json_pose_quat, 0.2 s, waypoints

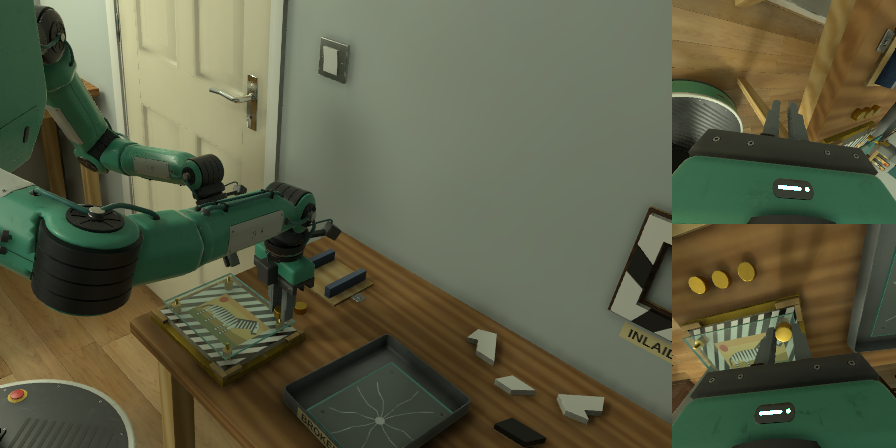R 629 -51 870, 0 1 -100, 71 -71 -1, 24. L 483 215 779, 38 -33 -86, 65 -57 51, 13. Base. Camera 713 -883 1529, 0 87 -49, 99 6 10
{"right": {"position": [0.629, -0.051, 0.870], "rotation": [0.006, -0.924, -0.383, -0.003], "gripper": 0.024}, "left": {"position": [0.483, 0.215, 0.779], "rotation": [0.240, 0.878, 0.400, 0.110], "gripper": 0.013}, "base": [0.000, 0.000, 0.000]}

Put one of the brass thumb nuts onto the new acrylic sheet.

{"right": {"position": [0.629, -0.051, 0.861], "rotation": [0.006, -0.925, -0.380, -0.005], "gripper": 0.000}, "left": {"position": [0.483, 0.216, 0.779]}, "base": [0.001, 0.001, 0.000]}
